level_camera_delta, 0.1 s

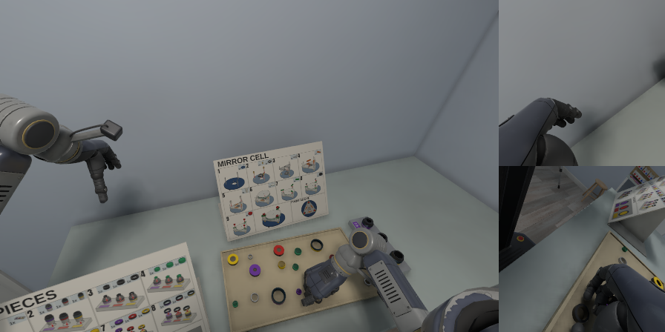R 200 707 252, 0 100 0, -93 0 -36, 19, tips 17 23 106, 17 71 108, 6 43 74, -10 40 66, -21 39 60. L -332 351 383, 0 100 0, 24 0 -97, 96, tips 15 12 123, 21 -106 124, 4 -106 125, -13 -107 122, -28 -104 102. Base. Camera 716, 0 63 78, 100 0 0

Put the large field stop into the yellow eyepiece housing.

R500500500500500500494t500504500i500496500m500500500r500500500l500500500 B500500500
